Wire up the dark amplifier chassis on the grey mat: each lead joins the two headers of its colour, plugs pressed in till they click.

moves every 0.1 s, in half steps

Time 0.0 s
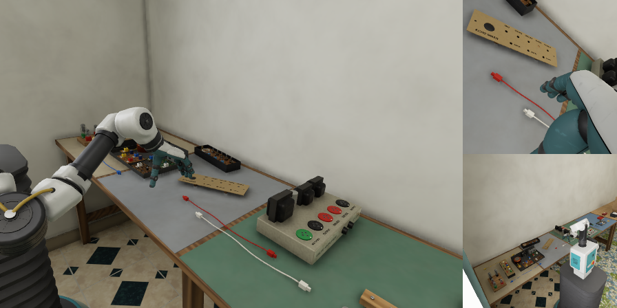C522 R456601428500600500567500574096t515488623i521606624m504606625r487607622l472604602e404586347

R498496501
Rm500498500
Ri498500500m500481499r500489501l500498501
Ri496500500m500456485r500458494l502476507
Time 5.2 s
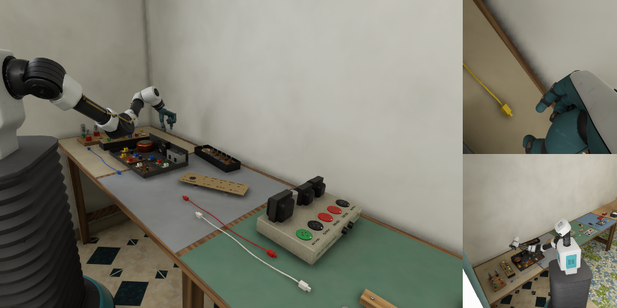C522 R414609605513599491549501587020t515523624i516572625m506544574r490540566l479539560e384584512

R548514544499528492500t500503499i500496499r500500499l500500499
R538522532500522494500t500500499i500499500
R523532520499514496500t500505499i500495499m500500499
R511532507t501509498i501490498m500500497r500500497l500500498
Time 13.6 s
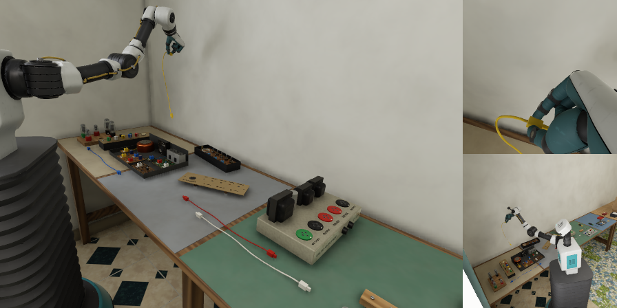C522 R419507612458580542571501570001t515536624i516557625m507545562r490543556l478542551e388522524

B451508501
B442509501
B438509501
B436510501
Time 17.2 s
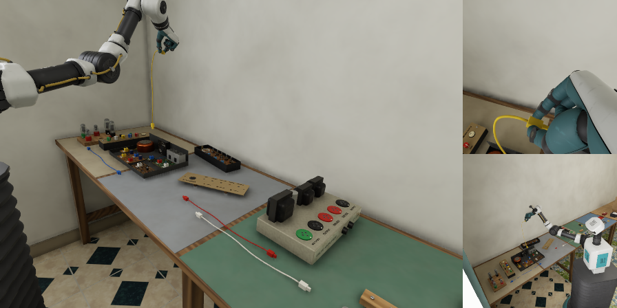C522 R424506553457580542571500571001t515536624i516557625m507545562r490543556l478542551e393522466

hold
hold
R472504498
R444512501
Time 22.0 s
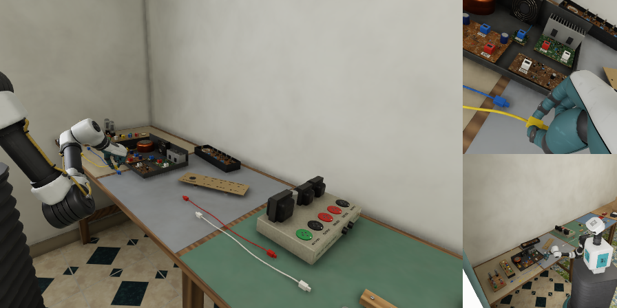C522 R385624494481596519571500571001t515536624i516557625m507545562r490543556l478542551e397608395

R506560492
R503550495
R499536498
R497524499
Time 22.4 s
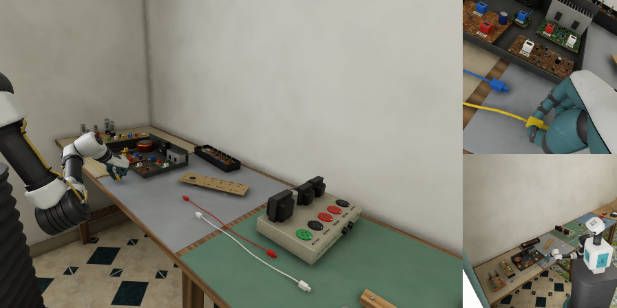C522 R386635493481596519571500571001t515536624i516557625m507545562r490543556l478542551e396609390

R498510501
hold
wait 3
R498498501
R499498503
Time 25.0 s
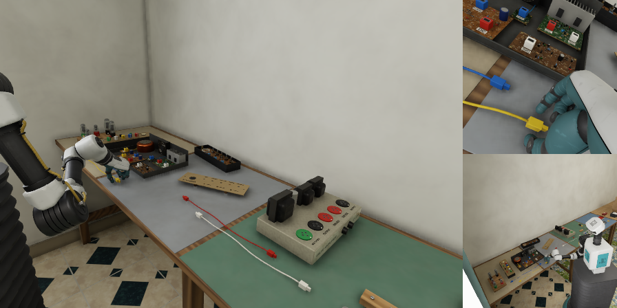C522 R386637493481596519571500571018t515524624i515570625m506543574r490540566l478540559e395609390

R504444492
R507418489
R508402487
R510400486
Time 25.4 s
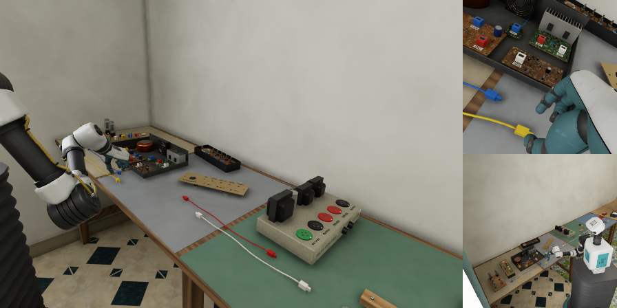C522 R388623492481596519571500571018t515524624i515570625m507543574r490540566l478540559e404605393

R507424489
R503460495
hold
hold
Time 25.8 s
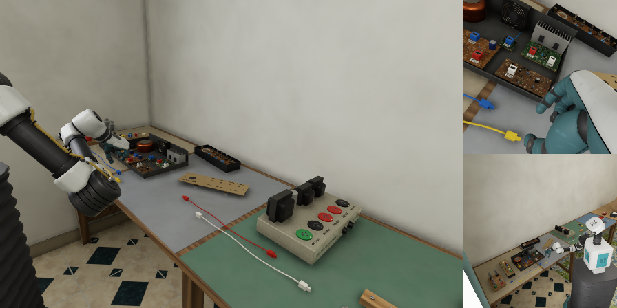C522 R389613490481596519571500571018t515524624i515570625m507543574r490540566l478540559e414598397

hold
R497498499
hold
B503499500
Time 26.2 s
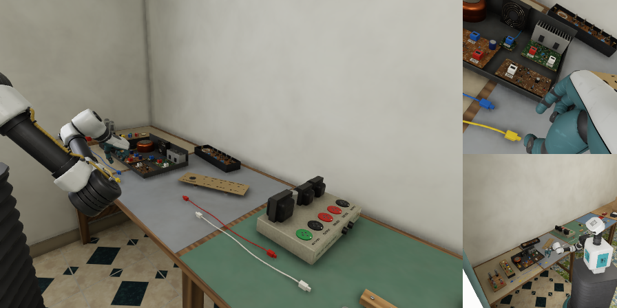C522 R389613490481596519571500571018t515524624i515570625m507543574r490540566l478540559e415597397

B511498500
B522496499
B534493499
B542491499
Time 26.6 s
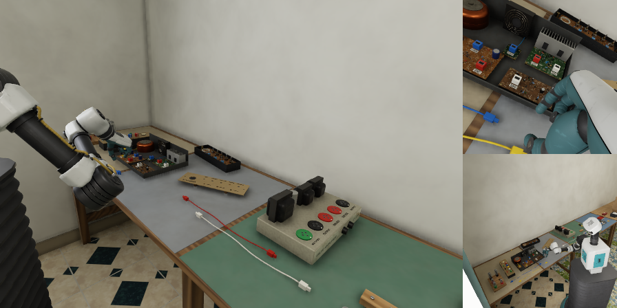C522 R389613500481596519571500570018t515524624i515570625m507543574r490540566l478540559e414598405

B545491499
B544492499
B540492499
B531494499
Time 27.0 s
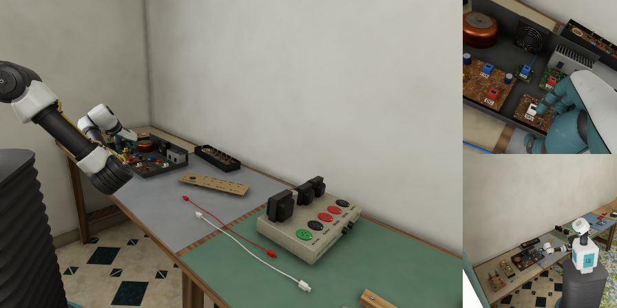C522 R388614519481596519571500570018t515524624i515570625m507543574r490540566l478540559e413597423

B520496499
B508498500
hold
hold
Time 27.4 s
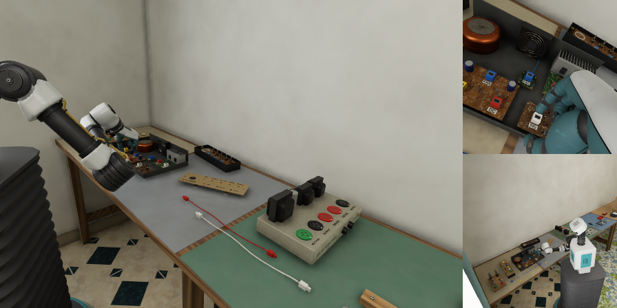C522 R388613522481596519571500570018t515524624i515570625m507543574r490540566l478540559e413597428

hold
hold
hold
hold
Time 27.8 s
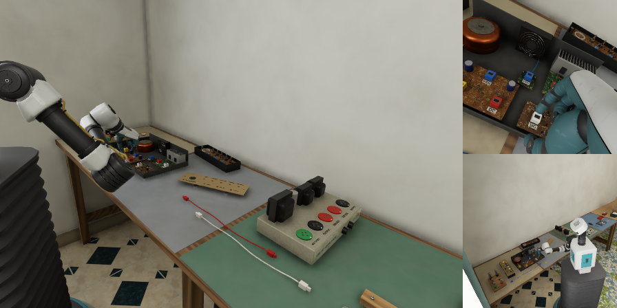C522 R388613522481596519571500570018t515524624i515570625m507543574r490540566l478540559e413597428

hold
hold
R487496504499488498500
R475498512496476495500
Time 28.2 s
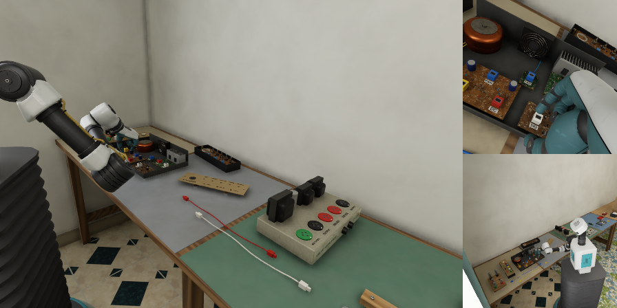C522 R387613522481597518568500574018t515524624i515570625m507543574r490540566l478540559e413597428

R462498520493460492500
R453498525493450490500
R450498528494444487500
R448498529494444487500
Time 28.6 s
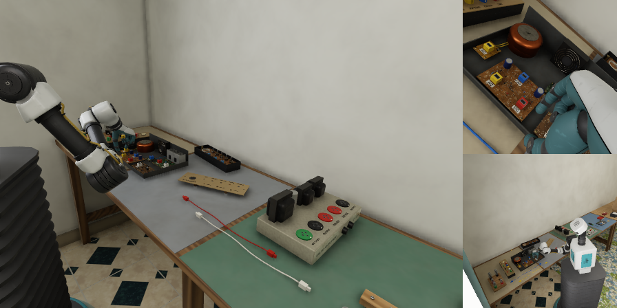C522 R378614527484599507540500592018t515524624i515570625m507543574r490540566l478540559e405602433

R448498527496444487500
R449496525496444487500
R449498525498444486500
R449498525500444485500
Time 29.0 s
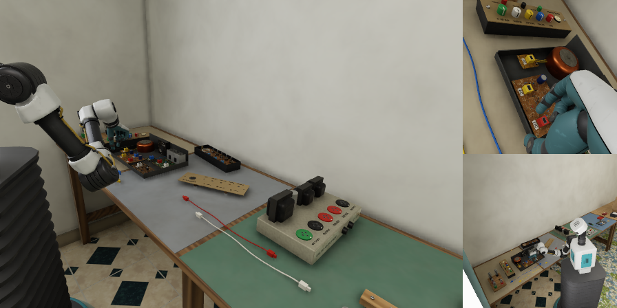C522 R369614532492600500503500600018t515524624i515570625m507543574r490540566l478540559e395606441

R449498525502444487500
R449496525502444487500
R448498523504444486500
R448498523506442486500
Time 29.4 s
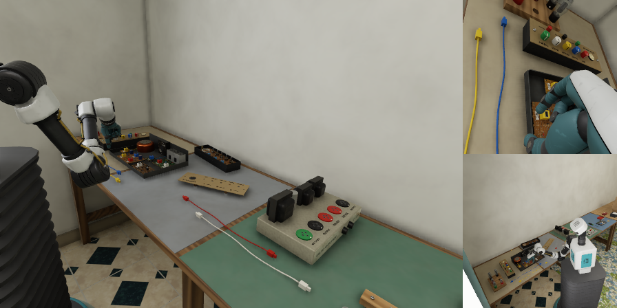C522 R359614537502600501466500594018t515524624i515570625m507543574r490540566l478540559e384608448

R450498522506442487500
R450496522507444489500
R450496520509444489500
R450498520511444488500
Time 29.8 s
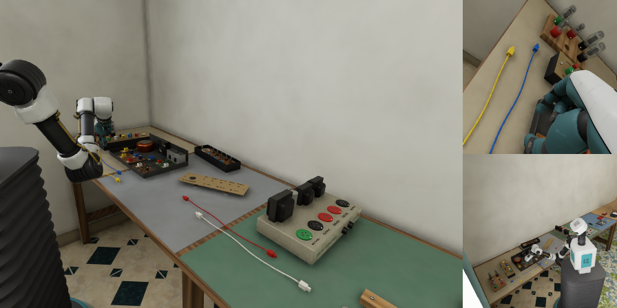C522 R350614541508599508433500574018t515524624i515570625m507543574r490540566l478540559e375607455

R452498520512444490500
R452498520512444492500
R452498522512444492500
R452498520513444494500
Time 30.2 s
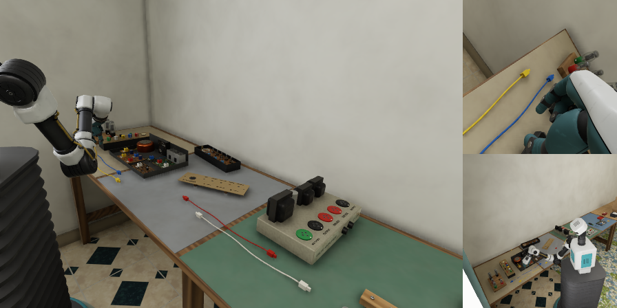C522 R341615546509598519410500543018t515524624i515570625m507543574r490540566l478540559e368605460

R454498519513444494500
R454498519513444496500
R454496521514444498500
R454496521515444500500
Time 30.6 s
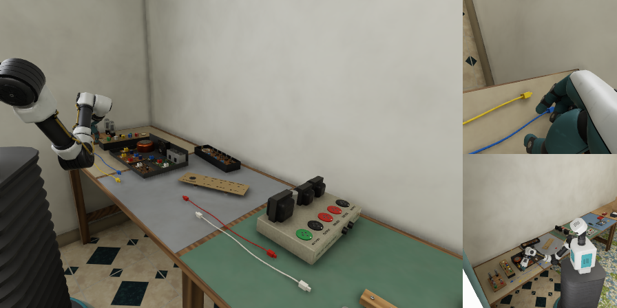C522 R332615551502595530400500507018t515524624i515570625m507543574r490540566l478540559e362602467

R454498521515444501500
R454498521515444501500
R457498522513444502500
R457498522514444504500
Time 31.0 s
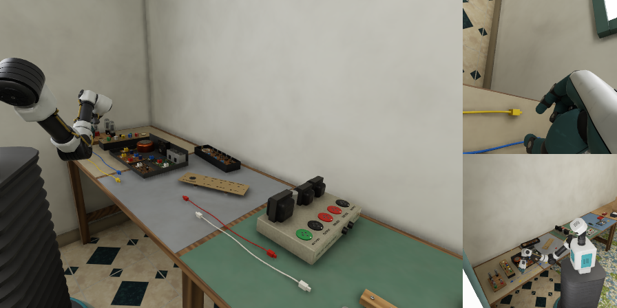C522 R323615555490593536404500473018t515524624i515570625m507543574r490540566l478540559e358596474

R457498522514444506500
R457498522514444506500
R459500522513448506500
R464506518509454508500
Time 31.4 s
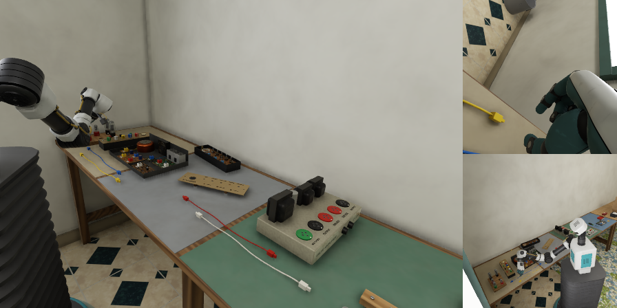C522 R313616560470588537422500437018t515524624i515570625m507543574r490540566l478540559e353587483

R475522512506468506500
R485536507505482503500
R494530500
R497510499502498499500
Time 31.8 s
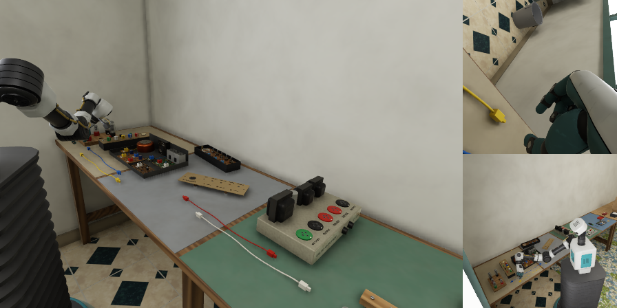C522 R311621562464587535430500428018t515524624i515570625m507543574r490540566l478540559e350582487

hold
hold
hold
R502508493509500508500t500501500i500498500
R506522487516500518500t501506499i501494499m500500499r500500499l501500499
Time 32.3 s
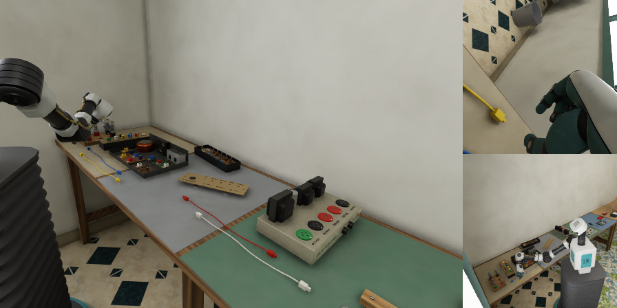C522 R310622562463585536431500428017t515524624i515570625m507543574r490540566l478540559e351583486

R513542481528498529500t500501500i500499500m499500500r499500500l501499500
R515550481534498533500t501506499i501494499m500500499r500500499l501500499
R511556482531498532500t500499500i500501500m500500501r500500501l500500501
R505552488525500526500t500504499i500495499m500500499r500500499l500500499
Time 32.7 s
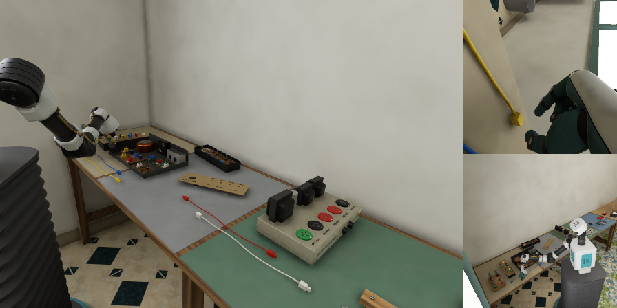C522 R313632559445566552431500427011t515528623i516565625m506543574r490540566l479539559e360595476

R499542496516500516500t500499501i500501501m500500501r500500501l500500501
R496532499t500504499i500495499m500500499r500500499l500500499
R496514501t500497501i500503501m500500501r500500501l500500501
Rt500498501i499502501
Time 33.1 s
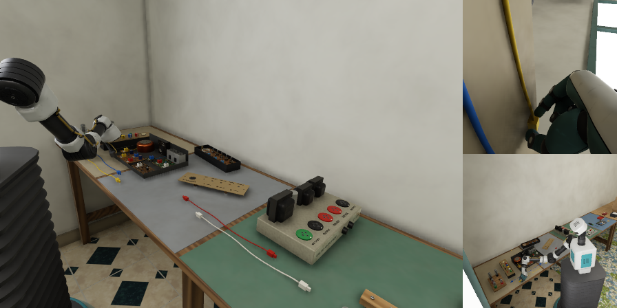C522 R312638559442560555431500427010t515529623i516564625m506543574r490540566l479539559e362596474

Ri499503501
hold
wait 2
Rt500506500i500494500
hold
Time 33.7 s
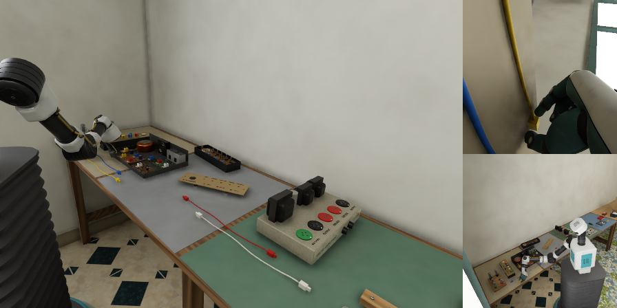C522 R312638559442560555431500427009t515530625i515564626m506543574r490540566l479539560e362596474

Rt500506500i501494500
Rt500505500i501494500
Rt500504500i501494500
Rt500505500
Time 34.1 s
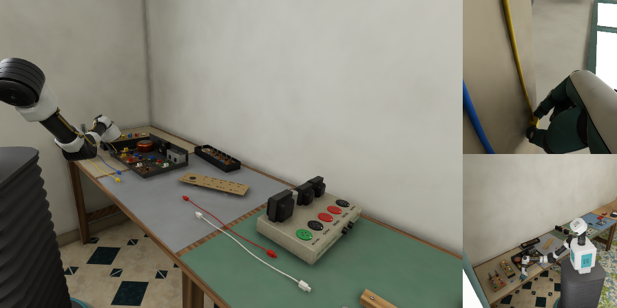C522 R312638559442560555431500427002t515534625i516558626m506543574r490540566l479539560e362596474

Rt501505498i501494498r500500499l500500499
Rt501510496i502490496m500500497r500500497l500500497
Rt501515494i502485494l501500497
Rm500500497r500500497
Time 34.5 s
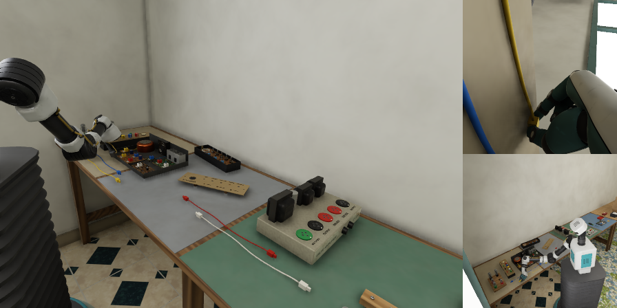C522 R312638559442560555431500427000t515535624i516557626m506543572r490540564l479539557e362596474

Rm500500497r500500497l501501498
Rm500500497l501501498
Rm500500497r500500497l500500498
Rt502514496m500500497r500500497l500500498
hold
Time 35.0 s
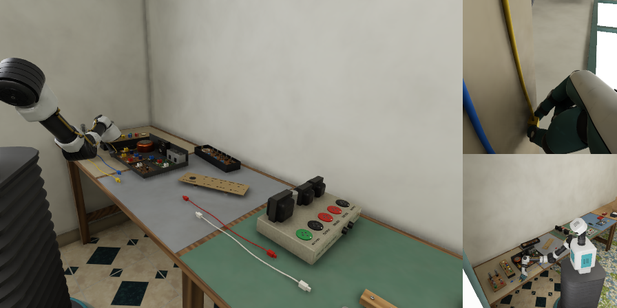C522 R312638559442560555431500427000t515535624i516557626m506543567r490540559l479540554e362596474

Rm500500497r500501497l500501498
R497482499
R499458498t502514495m500500497l500501498
R505442496497510497500
